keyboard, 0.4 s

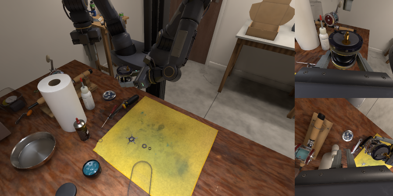R -246 375 658, 9 99 -12, 100 -9 4, 13. L -101 468 619, -90 34 26, 27 0 96, 69. Base. Camera 594, 0 69 73, 100 0 0

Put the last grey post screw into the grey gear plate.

R> a3 f1 i6 q16 j5 L> x10
